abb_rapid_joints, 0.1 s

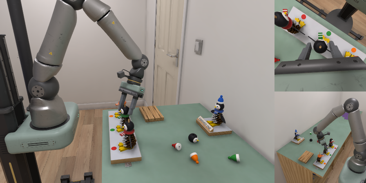R joints 9 19 13 123 -21 62 -21, 375 -44 118, -34 -27 -90, -62 79 0, 52. Torso joints 481. Base. Camera 303 -783 485, 16 92 -35, 99 -17 0
MoveAbsJ [9.0,19.4,12.8,122.7,-20.8,62.0,-20.7], vmax, fine, tool0;
g_MoveTo 52.3;
Set_torso [480.8];
Set_base [0.0,0.0,0.0];

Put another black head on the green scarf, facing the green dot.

MoveAbsJ [9.0,19.5,12.8,122.6,-20.8,62.1,-20.7], vmax, fine, tool0;
g_MoveTo 56.0;
Set_base [0.0,0.1,0.0];
